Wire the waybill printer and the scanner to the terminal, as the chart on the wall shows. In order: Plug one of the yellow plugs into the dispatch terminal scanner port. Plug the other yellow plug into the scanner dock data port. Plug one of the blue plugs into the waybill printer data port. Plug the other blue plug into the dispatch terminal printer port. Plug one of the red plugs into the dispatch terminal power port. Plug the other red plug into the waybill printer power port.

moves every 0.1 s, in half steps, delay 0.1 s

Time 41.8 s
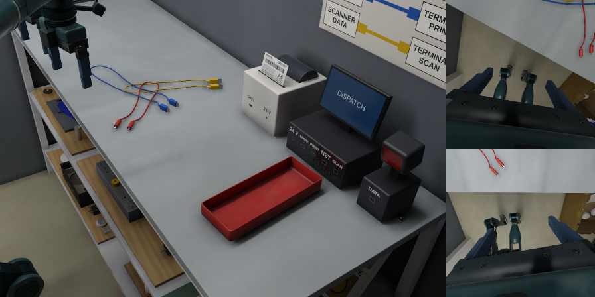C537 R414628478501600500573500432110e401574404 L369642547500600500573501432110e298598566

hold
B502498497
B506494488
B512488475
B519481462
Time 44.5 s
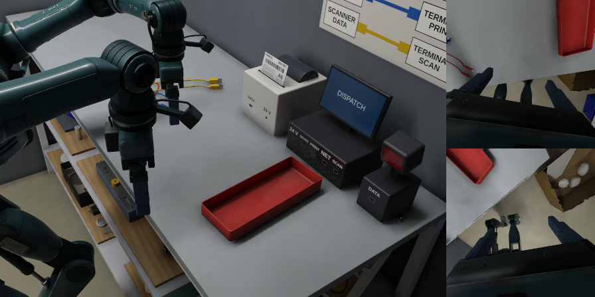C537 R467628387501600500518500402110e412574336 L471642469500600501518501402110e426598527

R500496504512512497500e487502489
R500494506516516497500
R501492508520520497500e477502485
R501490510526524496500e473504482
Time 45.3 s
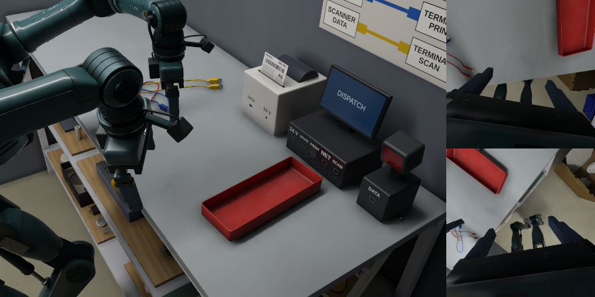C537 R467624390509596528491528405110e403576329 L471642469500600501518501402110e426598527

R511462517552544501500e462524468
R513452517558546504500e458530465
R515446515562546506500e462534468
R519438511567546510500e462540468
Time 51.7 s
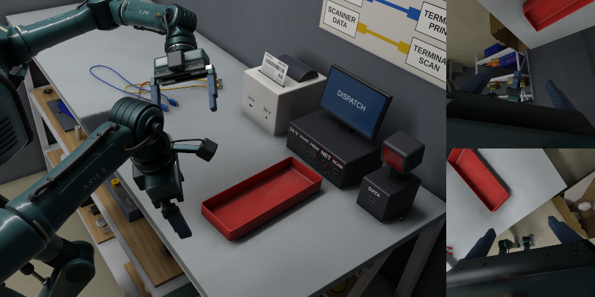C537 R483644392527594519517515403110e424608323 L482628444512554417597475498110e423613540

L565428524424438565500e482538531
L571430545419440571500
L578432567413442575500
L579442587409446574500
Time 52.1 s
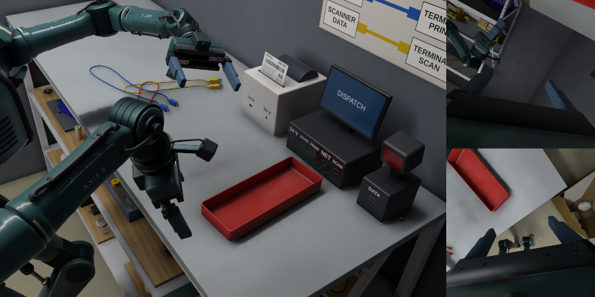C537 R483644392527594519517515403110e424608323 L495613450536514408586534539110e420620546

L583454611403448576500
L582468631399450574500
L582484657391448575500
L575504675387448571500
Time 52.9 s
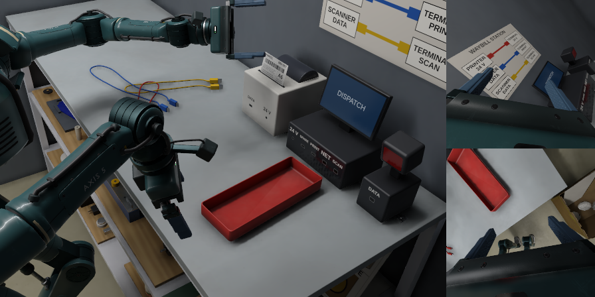C537 R483644392527594519517515403110e424608323 L525611515597485481501581441110e407633558

L512576623429456546500e496496504
L504570588447464545500e502486500
L498560558459474544500e508480497
L494552536465484540500
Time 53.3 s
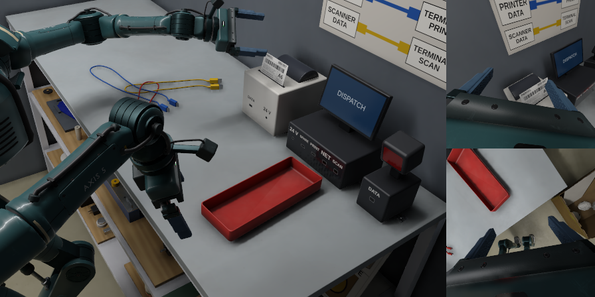C537 R483644392527594519517515403110e424608323 L528626539598517512504543410110e406633559

L489546521470490538500
L485542511472494538500
L482534501474500536500
L476528494476502535500e506476498
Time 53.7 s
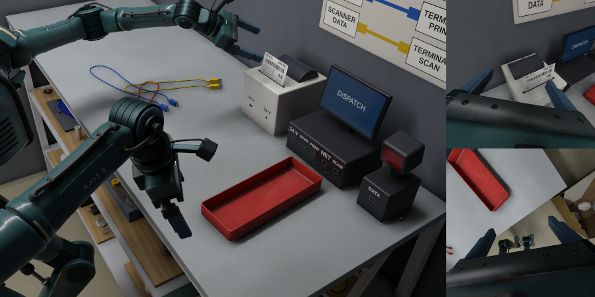C537 R483644392527594519517515403110e424608323 L525636543588546511501523403110e407629559

Re500498500 L470522492478502535500e502470498
L464518496480504535500e498470500
L458518501482504537500e498470500
L445514515486502539500e492466503
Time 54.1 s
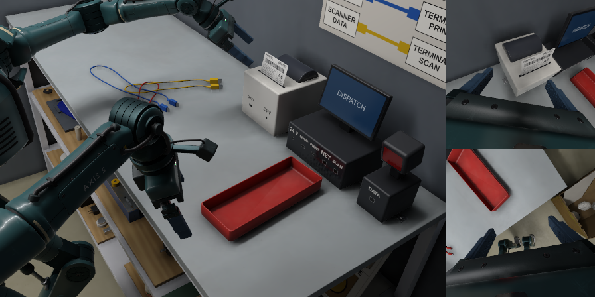C537 R483644392526594519517515403110e424608323 L519640542574567500495506400110e408624558

L432512532493496542500e488460505
L427510549503492540500e484460507
L426508561510490537500e479464509
L432506564510488531500e481470509
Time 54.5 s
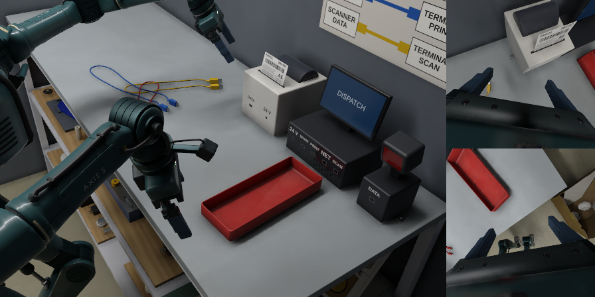C537 R483643392527594519517515403110e424608323 L505643550552585501497502400110e405616559

L438504560510486527500e484476507
L447502553511486523500e484480505
L453502545509488519500e486484505
L462500536507490514500e486488505
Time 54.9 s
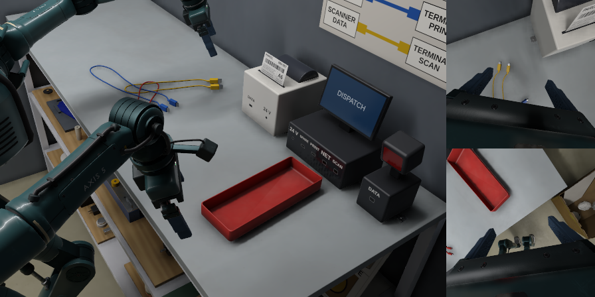C537 R483644392526594519517515403110e424608323 L492644562536593511506510401110e400611561

L472500526505494510500e492492503
L483500517503496508500e496494500
L491500509
hold
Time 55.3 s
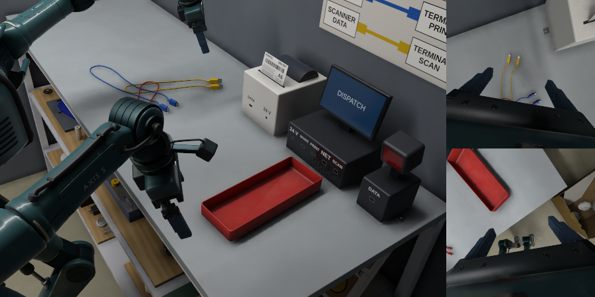C537 R483644392526594519517515403110e424608323 L487644567528595515509513401110e398609562

hold
hold
L512520507500500500460
L525540516500498500460
L538564526500498500460
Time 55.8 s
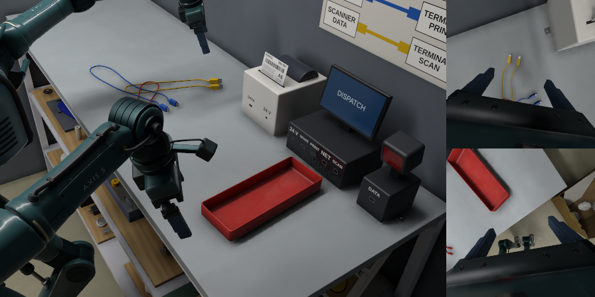C537 R483643392527594519517515403110e424608323 L488646568528595516510513401100e399609562

L544578529500500500460
L535586524502500500460
L521584513502500500460
L512568507500500500460e506522496
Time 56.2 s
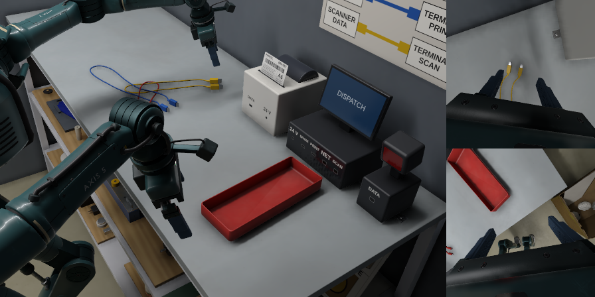C537 R483644392527594519517515403110e424608323 L496663573527595516510514402064e406616559

L506548504500500500464
L502526502
hold
hold
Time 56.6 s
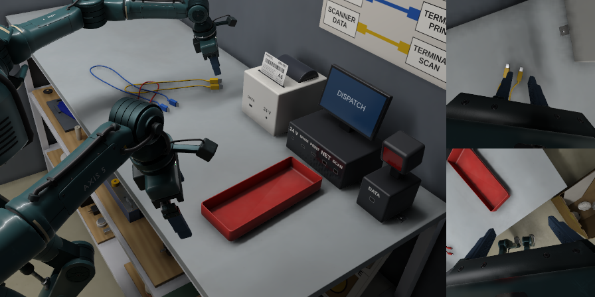C537 R483644392527594519517515403110e424608323 L497671574527595516510514402028e407620558

hold
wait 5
L506516502500500498500
L512532505
L520548505500502498500
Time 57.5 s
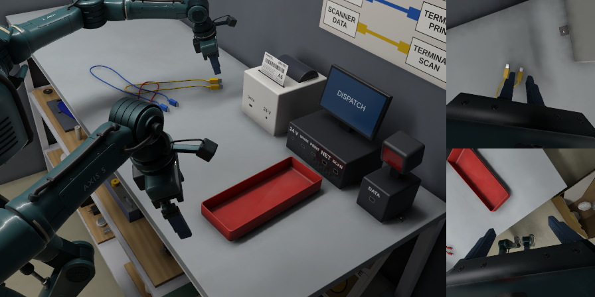C537 R483644392527594519517515403110e424608323 L497672574528595516510514402024e407620558

L522550503500502498500
L518546503
L514538505500500498500
L512534505
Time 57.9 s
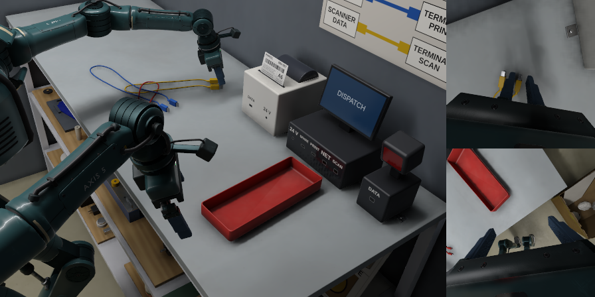C537 R483644392527594519517515403110e424608323 L501682575529594516510514401024e411625555

L510528505
L506516502
hold
L500502500
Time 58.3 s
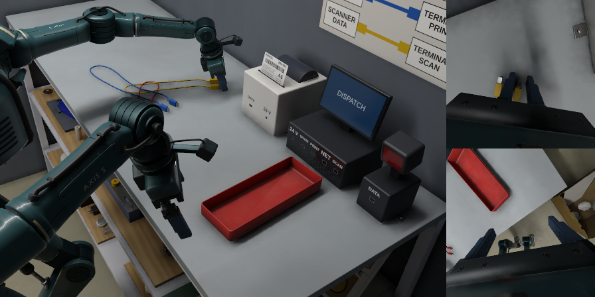C537 R483644392527594519517515403110e424608323 L503687576529594516510514401024e413628553

L500502500500500500476
hold
hold
hold
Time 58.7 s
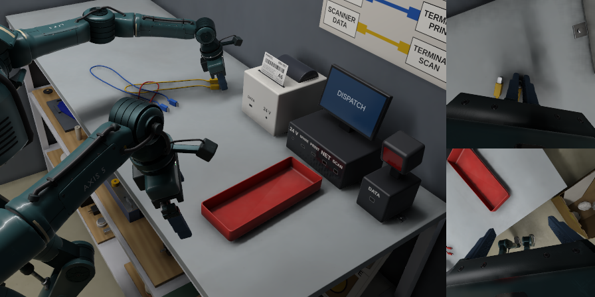C537 R483644392527594519517515403110e424608323 L503688576529594516510514401008e413628553

hold
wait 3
L496478498
R500500504500500500460 L492454496
R498498524504502498460 L489426487498500500500e481462515
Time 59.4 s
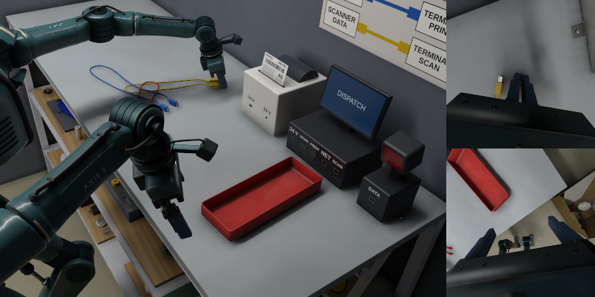C537 R483644392526594519517515403110e424608323 L502685576529594516510514401007e413628554

R497494552510502497460 L488412475492500499500e483452513
R495490582514504495460 L487410451484500499500e479460513
R494488600518504493460 L488422431476498498500e479474511
R493486614520506493460 L491436415468498496500e487478509
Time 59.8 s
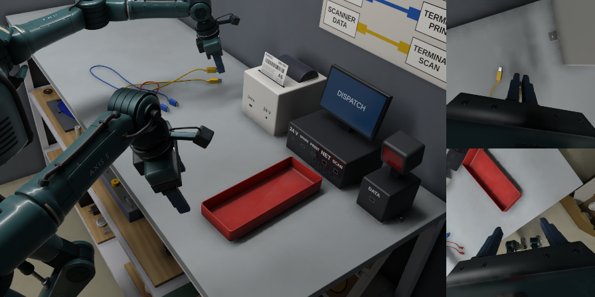C537 R482642405530592526515522404074e427606326 L500668568531595509510506401007e409620557

R493486616522506493463 L494448407464498496500
R493484616523506491500 L494458403462498496500
R495484616523504491500e537476554 L494460401462498496500
R493484616523504491500e536476560 L494464403462498496500
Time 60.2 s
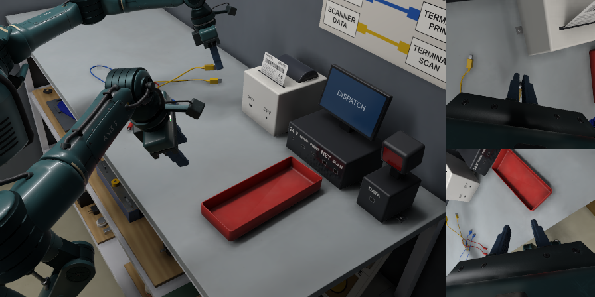C537 R481639429536585538513536408038e436602336 L498657549534593486512481403007e406617559

R495484616523506491500e536480564 L494466403462498496500
R495484616523506491500e534482570 L494470405462498496500
R495482614523506491500e531484574 L494472405462498498500
R495482616523506491500e529486578 L494474405462498496500
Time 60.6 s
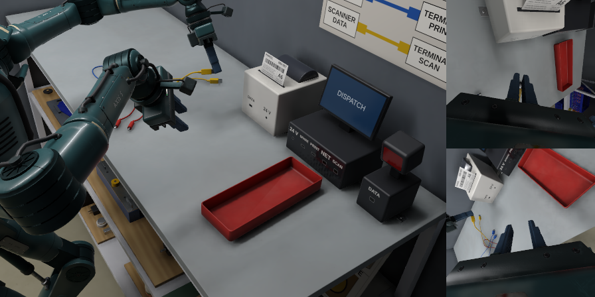C537 R479636454542576550512549414033e443597350 L497650529537585462512455411007e404618560

R495482614523506491500e525488584 L494476405464498496500
R495484614523506489500e521490585 L494480411466498496500
R499486614523506489500e520500589 L495480416466498498500
R512502601516504493500e519510585 L496486438474500498500
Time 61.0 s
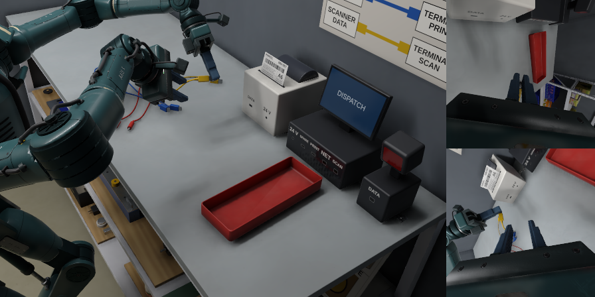C537 R478632478549565559512562422033e449594368 L496645509540572443512434426007e404621561

R523518588512502495500e515520577 L497490456482500497500
R528526560 L499496480
R526526538 L498498494496500500500
R517514515 L500498500
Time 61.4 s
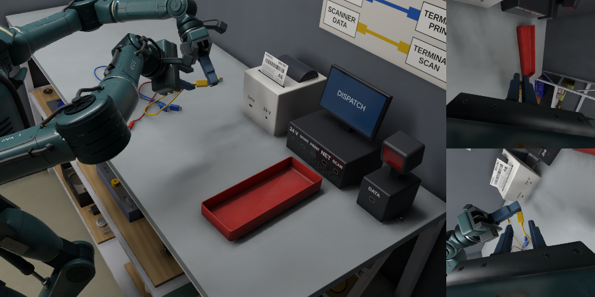C537 R482636494551559563513567427033e452597384 L495643502541564435511426434007e404623561

R506506504
hold
hold
B500500501
B501496506
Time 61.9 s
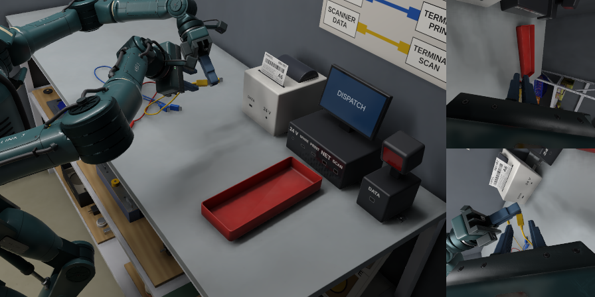C537 R483637496551559563513567427033e453599386 L495643502541564435511426434007e404623561

B503490516
B506482528
B509475538
B511470545
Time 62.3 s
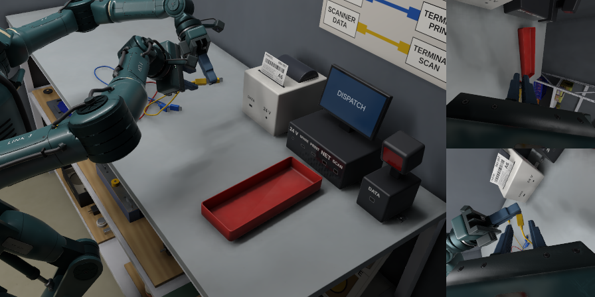C537 R482637497548559565516567427033e457599387 L494643504544564437514426435007e400623559

B512467550
B512467551
B511469548
B510472544
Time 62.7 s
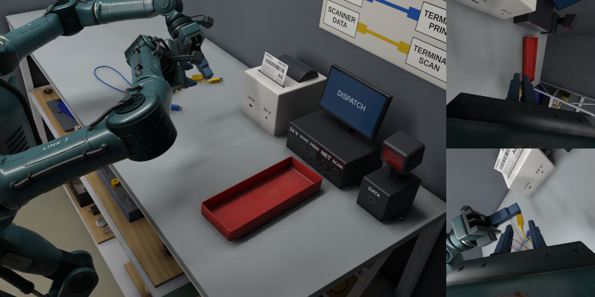C537 R480637502539559571526567430033e471599389 L491643510552564444523426437007e390623552

B509477536
B506483527
B503490516
hold
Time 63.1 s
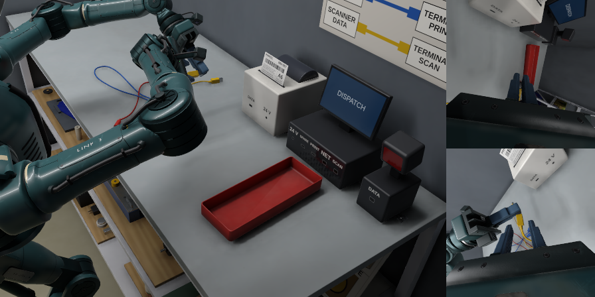C537 R478637506531559575534567434033e481599392 L488643515558564450530426440007e383623546

hold
hold
hold
hold
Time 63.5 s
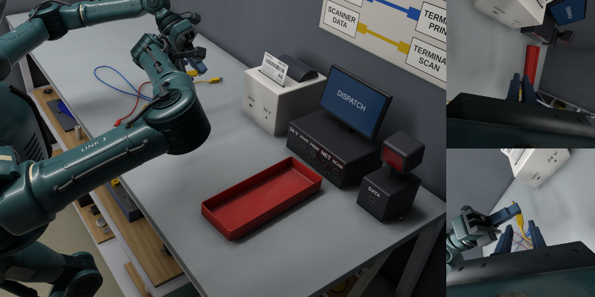C537 R478637506530559575534567434033e482599393 L488643516558564450531426441007e382623545

R506508513500502500500
R512516526501504503500
R513520528
R510518523
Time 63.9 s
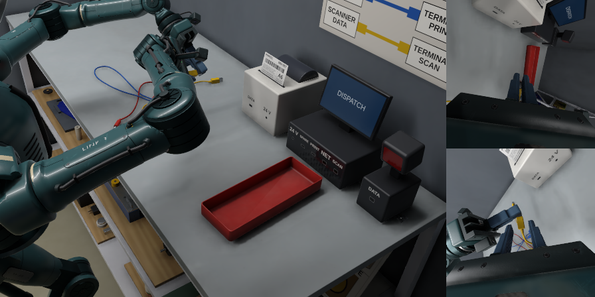C537 R479639510531559575533567434033e481600395 L488643516558564450531426441007e382623545

R506512513
R502504505
hold
R500500500500500500467
hold
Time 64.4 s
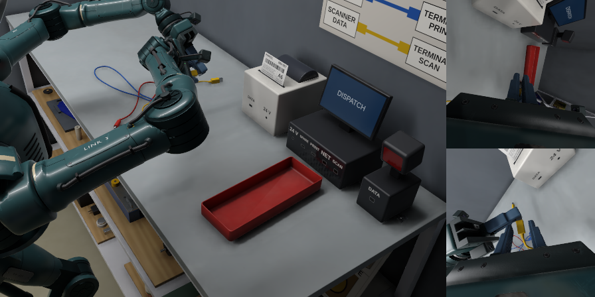C537 R480641512531559575533567434033e481603398 L488643516558564450531426441007e382623545

hold
hold
hold
hold
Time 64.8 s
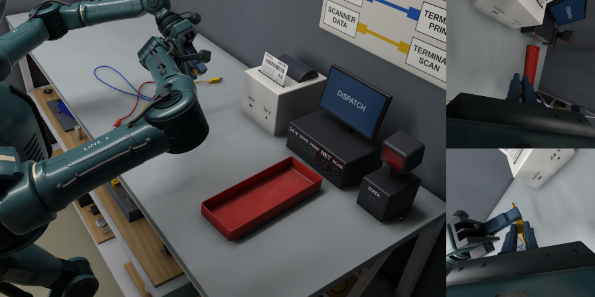C537 R480641512531559575533567434014e481603398 L488643516558564450531426441007e382623545

hold
hold
L500500500500500500517
hold
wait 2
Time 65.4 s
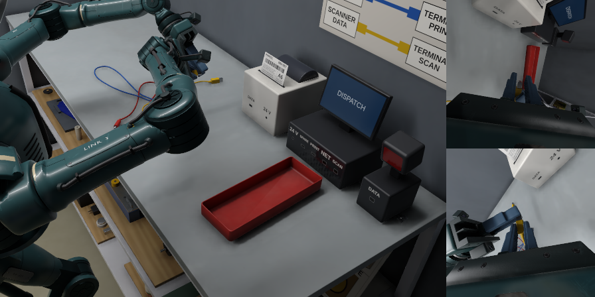C537 R480641512531559575533567434014e481603398 L488643516558564450531426441022e382623545

hold
hold
L493492506
L478478517
L459466529504500501500
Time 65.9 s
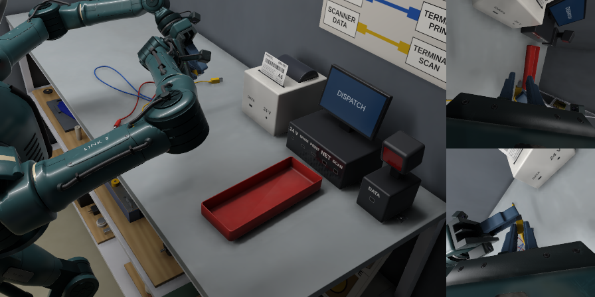C537 R481641512531559575533567434014e481603398 L487642517558564450531426441024e382623545

L437466536513500505500
R508504490496500499500 L428480530522500510500
R525512475493498495500 L430504520531500514500
R545522455488496493500e512496464 L436522510534500517500
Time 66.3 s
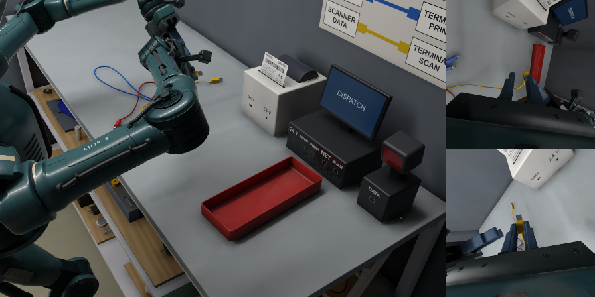C537 R482642511531560574533566433014e481603398 L474637523556572458534434433024e373620547

R564532434481496493500e515494450 L435526507536500518500
R572534425478496490500e517500444 L438524506534500517500
R576538420476496489500e515502444 L435524507536500518500
R578540419475496488500e512502447 L437522508533498519500
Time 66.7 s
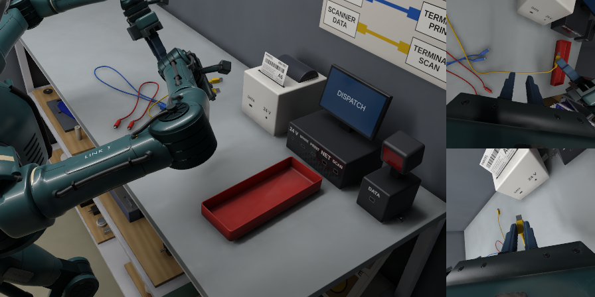C537 R495648497533567567540554426014e484602388 L460642525546586478541458419024e366617548

R578536421476496489500e510504450 L440520507531498519500
R578538421477496487500e510508452 L450518507526500516500
R578540419477496487500e507508453 L464514503519500512500
R578538419477496487500e506510457 L480508503512500507500
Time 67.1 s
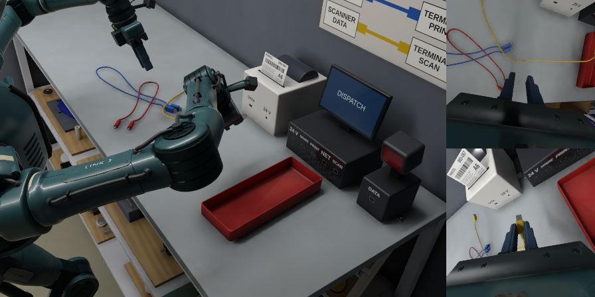C537 R511657480538574556546537419014e487603377 L449646526535594498545481413024e361615548

R578534421478496485500e504510461 L491502501
R580536419478496485500e504510463
R580536419478496485500e502510467 L500500500
R579536423478496485500e503514471
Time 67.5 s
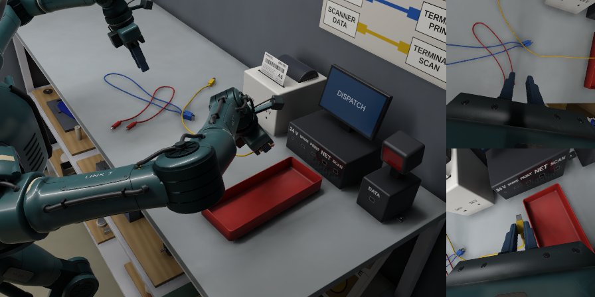C537 R528664463544578545552519416014e488606368 L447647526533594501546485412024e360615548

R580538426480496486500e502516477
R578538447483498487500
R573538479488498491500
R562534505493498495500
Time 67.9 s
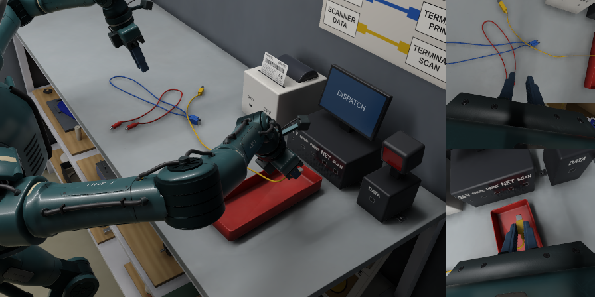C537 R545672450551579535555502416014e488609363 L447647526533594501546485412024e360615548

R549526519
R530514518
R512506509
hold
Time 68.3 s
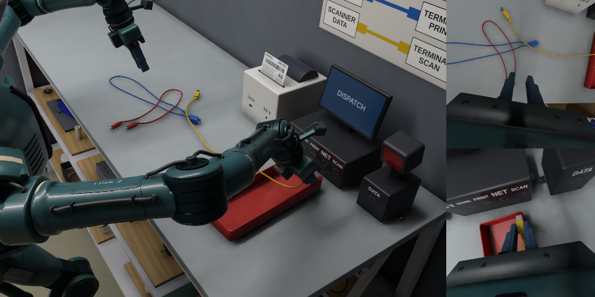C537 R554677453551579534555500417014e490615371 L447647526533594501546485412024e360615548

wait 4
L501502498
hold
hold
hold
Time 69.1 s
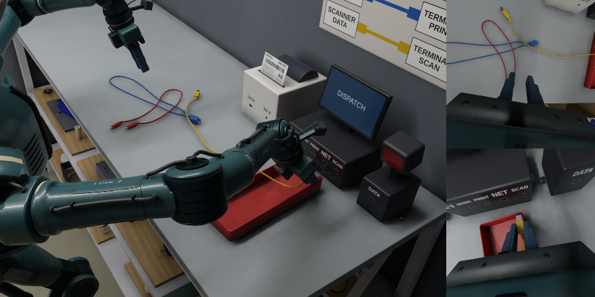C537 R554677453551579534555500417014e490615371 L447647526533594501546485412024e360615548

R502500501
R508500501
R510500502
R511498504
R511498504
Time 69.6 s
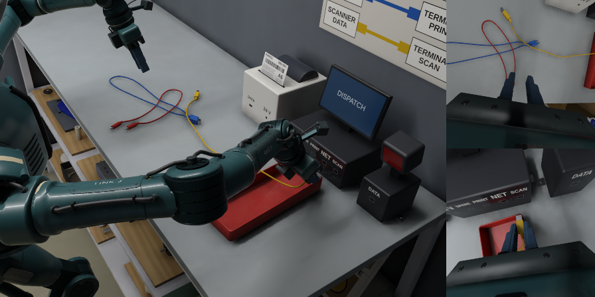C537 R555677453551579534555500417014e490615371 L447647526533594501546485412024e360615548

R510500502
R511500500
R512498502
R512498502
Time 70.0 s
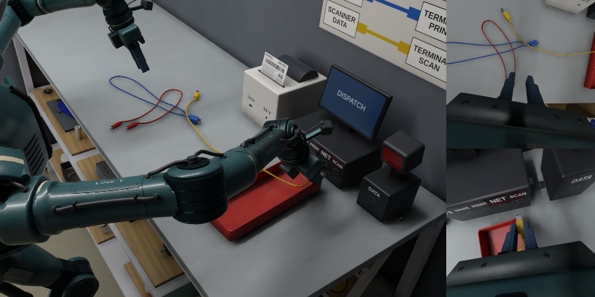C537 R557677453551579534555500417014e490616373 L447647526533594501546485412024e360615548

R512498502
R512500502
R512500502
R510500502
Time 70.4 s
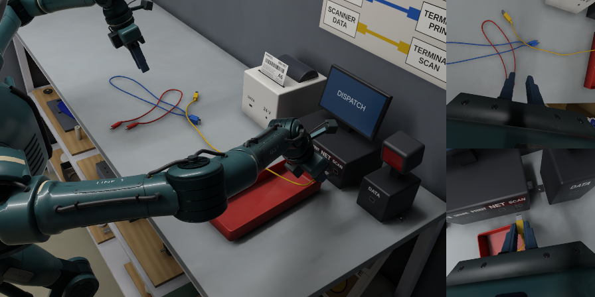C537 R560676454551579534555500417014e490618375 L447647526533594501546485412024e360615548

R510498502
R512498502
R512498502
R511500504
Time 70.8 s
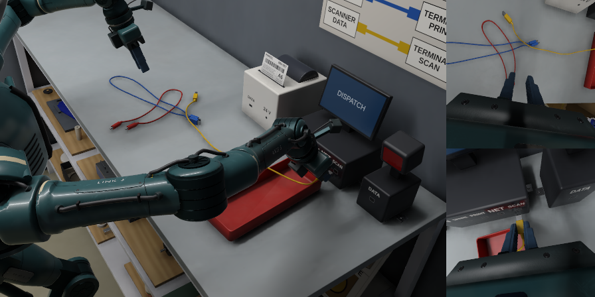C537 R562676454551579534555500417014e490619377 L447647526533594501546485412024e360615548

R510500506
R508500507
R509500505
R510500506
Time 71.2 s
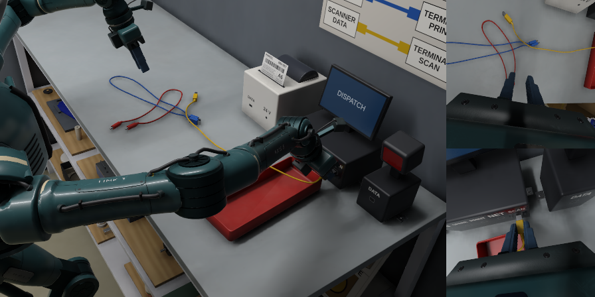C537 R564676456551579534555500417014e490620379 L447647526533594501546485412024e360615548

R510500506
R510500508
R512500509 L502500501
R514500509
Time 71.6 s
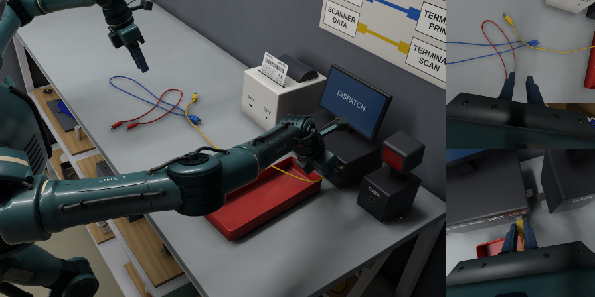C537 R566676456551579534555500417014e489621382 L447647526533594501546485412024e360615548

R514500509
R517500511 L502502501499500502500
R519500512
R515500510
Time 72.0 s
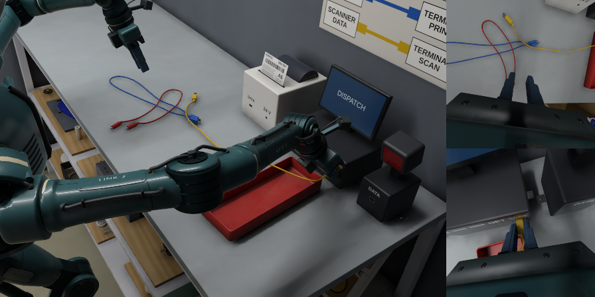C537 R567676458551579534555500417014e489623385 L447647526533594501546485412024e361615548

hold
L503502503
hold
hold
R510500506
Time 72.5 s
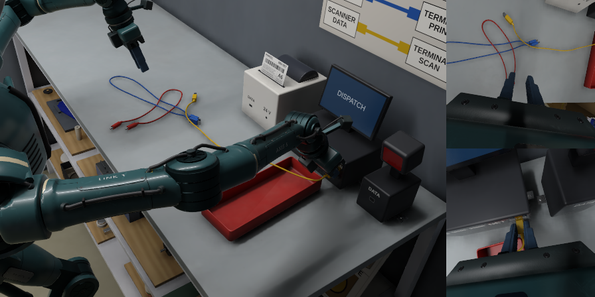C537 R567676458550580533555500417014e489623386 L447647526533594501546485412024e361615548

R505500504e501490492
R502500501
R498500499
hold
